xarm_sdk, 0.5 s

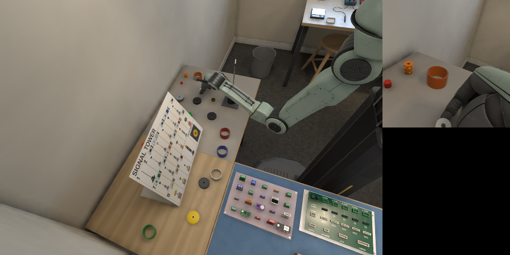R 645 -272 26, 42 3 -91, 6 -100 0, 10, tips 19 34 149, 21 75 150, 8 52 90, -13 48 80. Base. Camera 327 593 960, 26 -51 -82, -94 -32 -9
arm.set_servo_cartesian([644.9, -271.9, 25.8, 179.9, -25.0, 3.7])
arm.set_gripper_position(76)
arm.move_thumb(19.2, 34.4, 148.7)
arm.move_index(20.8, 75.5, 150.3)
arm.move_middle(8.1, 52.3, 89.8)
arm.move_ring(-13.4, 48.4, 79.8)
base.move(0.0, 0.0, 0.0)

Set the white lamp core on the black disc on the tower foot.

arm.set_servo_cartesian([644.8, -270.9, 33.9, 179.9, -25.0, 3.7])
arm.set_gripper_position(0)
arm.move_thumb(20.2, 46.6, 145.7)
arm.move_index(22.9, 63.2, 146.4)
arm.move_middle(8.1, 51.4, 85.9)
arm.move_ring(-13.4, 48.4, 75.7)
base.move(0.1, 0.0, 0.0)
